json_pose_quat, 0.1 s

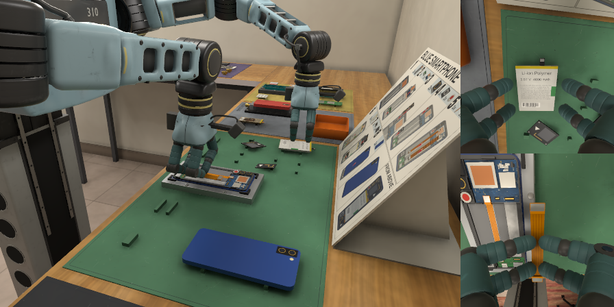R 381 -51 40, -5 -1 -100, 1 -100 1, 2, tips 19 -9 109, 19 9 109, -19 9 109, -19 -9 109. L 546 245 38, 0 0 -100, 10 -100 0, 53, tips 19 35 117, 19 -35 118, -19 -35 118, -19 35 118. Base. Camera 619 -554 349, -28 86 -42, 95 32 2
{"right": {"position": [0.381, -0.051, 0.040], "rotation": [0.004, 1.000, 0.006, -0.024], "gripper": 0.002, "thumb": [0.019, -0.009, 0.109], "index": [0.019, 0.009, 0.109], "middle": [-0.019, 0.009, 0.109], "ring": [-0.019, -0.009, 0.109]}, "left": {"position": [0.546, 0.245, 0.038], "rotation": [0.002, -0.999, -0.049, 0.000], "gripper": 0.053, "thumb": [0.019, 0.035, 0.117], "index": [0.019, -0.035, 0.118], "middle": [-0.019, -0.035, 0.118], "ring": [-0.019, 0.035, 0.118]}, "base": [0.000, 0.000, 0.000]}

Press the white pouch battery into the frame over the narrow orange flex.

{"right": {"position": [0.385, -0.018, 0.031], "rotation": [0.002, 1.000, 0.006, -0.001], "gripper": 0.000, "thumb": [0.019, -0.007, 0.108], "index": [0.019, 0.006, 0.106], "middle": [-0.019, 0.005, 0.107], "ring": [-0.019, -0.005, 0.107]}, "left": {"gripper": 0.054, "thumb": [0.019, 0.035, 0.118]}}
